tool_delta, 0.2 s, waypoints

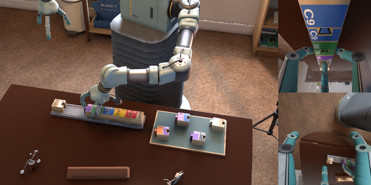R -414 971 1468, 0 100 0, 85 0 -52, 142, tips 0 -82 147, 71 41 147, -71 41 147. L -218 1182 1137, -46 89 9, 26 23 -94, 55, tips 0 38 146, 32 -19 147, -27 -15 146. Base. Camera 1238, 0 69 72, 100 0 0

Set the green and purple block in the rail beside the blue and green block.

R500500500 L497502459500500500512t500503500i504498500m492495500 B500500500
